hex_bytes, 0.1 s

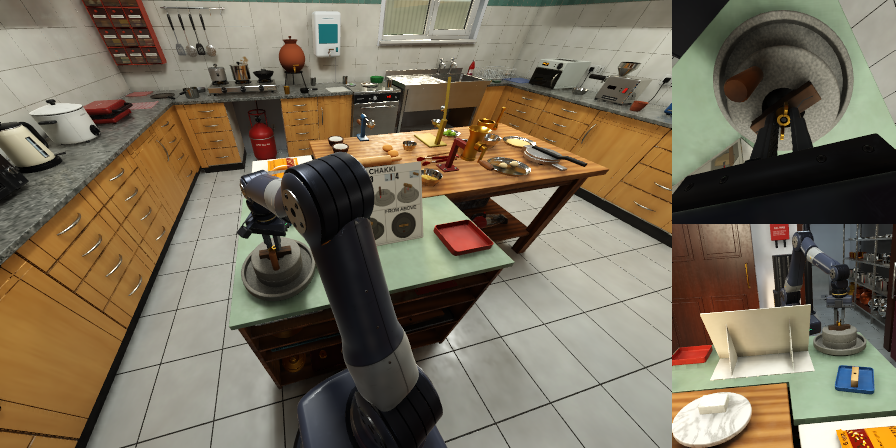R -197 529 481, 0 100 1, -99 0 13, 18. Base. Head -20 42. Camera 656, 0 67 74, 100 0 0

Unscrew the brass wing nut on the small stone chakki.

8018047FF80180080C880800800800800800
